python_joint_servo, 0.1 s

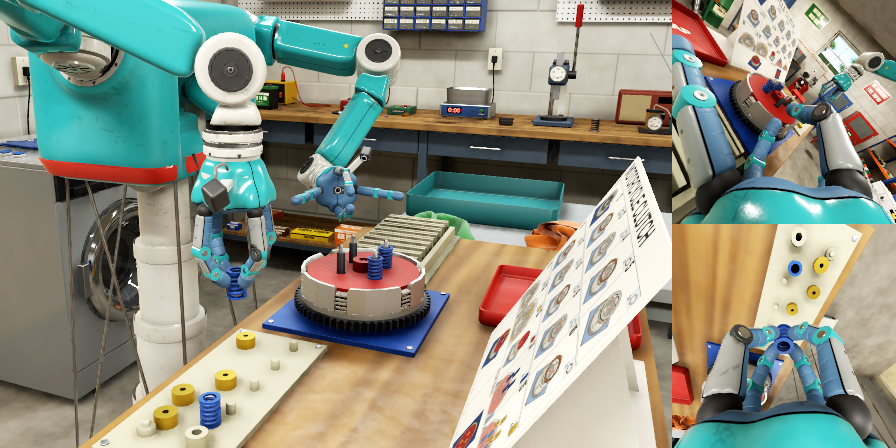R joints 97 96 -114 109 -79 65 55, 380 -486 1000, 0 -1 -100, -86 51 0, 16, tips 0 -15 122, 15 0 122, 0 14 122, -15 0 122. L joints 84 25 -127 113 -55 -72 -39, 388 -44 979, 52 -85 1, 0 2 100, 12, tips 0 13 123, 96 0 109, 0 -13 123, -93 0 111. Torso joints 508. Base. Camera 657 -1074 1242, -26 92 -28, 96 28 2
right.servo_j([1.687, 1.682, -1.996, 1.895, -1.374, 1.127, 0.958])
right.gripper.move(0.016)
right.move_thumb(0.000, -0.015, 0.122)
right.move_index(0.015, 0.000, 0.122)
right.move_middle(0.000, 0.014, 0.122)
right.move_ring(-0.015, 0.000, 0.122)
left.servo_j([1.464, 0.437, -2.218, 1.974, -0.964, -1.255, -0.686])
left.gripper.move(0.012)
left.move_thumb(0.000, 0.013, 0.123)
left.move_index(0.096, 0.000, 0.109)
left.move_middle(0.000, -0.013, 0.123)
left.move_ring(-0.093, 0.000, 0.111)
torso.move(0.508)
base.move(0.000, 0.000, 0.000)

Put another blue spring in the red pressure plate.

right.servo_j([1.707, 1.597, -1.950, 1.961, -1.382, 1.156, 1.025])
right.gripper.move(0.002)
right.move_thumb(0.000, -0.006, 0.117)
right.move_index(0.000, 0.000, 0.114)
right.move_middle(0.000, 0.000, 0.114)
right.move_ring(0.000, 0.000, 0.114)
left.move_thumb(0.000, 0.012, 0.123)
left.move_ring(-0.096, 0.000, 0.108)
